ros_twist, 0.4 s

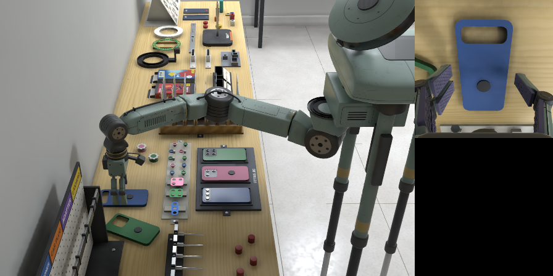R 877 47 35, 0 0 -100, 0 -100 0, 92. Base. Camera 591 1365 1120, 0 -83 -55, -100 0 -1

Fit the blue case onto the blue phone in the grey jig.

twist: {linear: {x: -0.001, y: 0.001, z: -0.032}, angular: {x: 0.00, y: 0.00, z: 0.00}}
gripper: {position: 0.092}
cmd_vel: {linear: {x: 0.000, y: 0.000}, angular: {z: 0.000}}
